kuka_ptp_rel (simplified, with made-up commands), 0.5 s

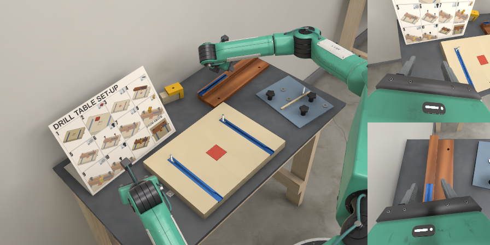R joints 76 49 -83 70 -133 104 119, 672 -558 921, -12 -65 -75, -98 17 0, 64. L joints 49 36 -34 98 -116 71 -9, 719 184 1019, 53 -52 -67, -71 -70 -2, 70. Torso joints 631. Base. Camera 251 758 2013, 31 -62 -72, -93 -37 -7

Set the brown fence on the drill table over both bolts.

R: PTP_REL {A1 -0.72, A2 -3.98, A3 1.16, A4 -10.40, A5 1.16, A6 1.79, A7 4.55}
L: PTP_REL {A1 -0.02, A2 0.03, A3 0.01, A4 0.08, A5 -0.01, A6 0.01, A7 0.04}
